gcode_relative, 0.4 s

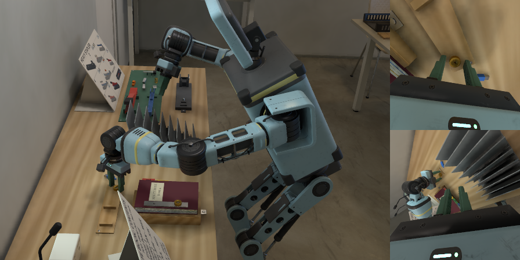R 457 -103 1066, 38 33 -86, -56 -66 -50, 18. L 641 133 802, 0 -1 -100, 66 -75 0, 40. Base. Camera 633 1624 1916, -16 -85 -51, -99 16 4

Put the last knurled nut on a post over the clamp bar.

T2 G91 G1 X-0.1 Y0.3 Z-2.7 A0.0 B0.0 C0.0 S0.2
